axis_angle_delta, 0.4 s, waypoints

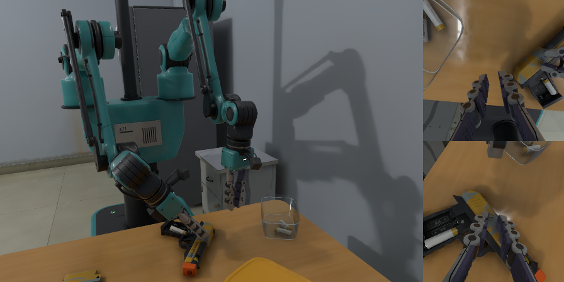R 597 72 50, -7 62 -78, 99 11 -1, 18. L 561 190 92, -5 -8 -100, 36 -93 6, 19. Camera 1272 -140 483, -90 34 -26, 36 93 -3

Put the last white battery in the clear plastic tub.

right position: 0.0 0.0 -0.7; rotation: -0.71 -0.68 -0.17 0.7; gripper: 1.8
left position: -4.6 -15.3 -2.7; rotation: -0.51 0.39 0.77 27.8
